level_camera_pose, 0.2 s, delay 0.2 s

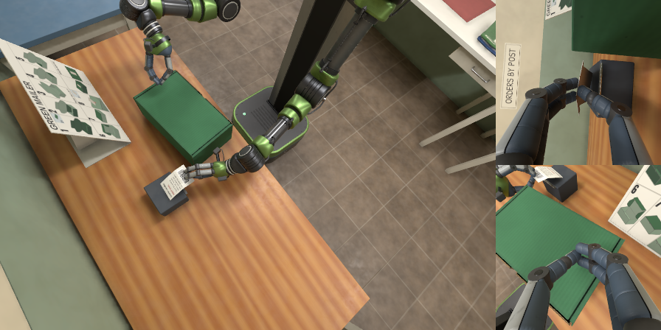R -237 736 566, -5 74 -67, -100 1 8, 0, tips 0 -4 145, 12 5 146, -12 4 146. L -116 815 233, -98 4 -19, 4 100 0, 0, tips 0 6 143, 12 -7 145, -12 -7 145. Base. Camera 934, 11 94 32, 99 -12 0
R441684391495574433400501508000t500500500i500500500m500500500 L471704308402504481504600500000t500500500i500500500m500500500 B500500500

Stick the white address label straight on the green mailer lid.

Rt500501500i500499500m500498500 L473695310402504480504600500000t500493497i500507497m500507497
